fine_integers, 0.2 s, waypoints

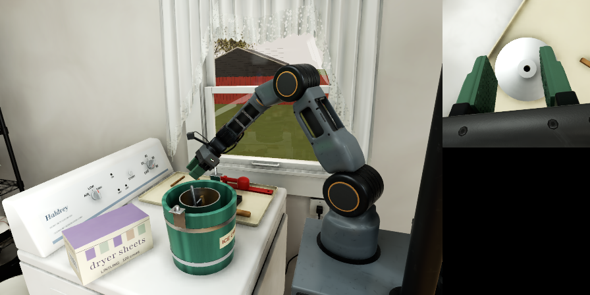R 608 -115 135, 61 40 -68, 62 -78 10, 46. Base. Camera 138 698 525, 38 -87 -31, -92 -39 -4
60794,-11468,13516,-25604,-9464,-11591,4617,0,0,0

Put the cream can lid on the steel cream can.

61996,-12187,9967,-25685,-7950,-11273,4617,0,0,1
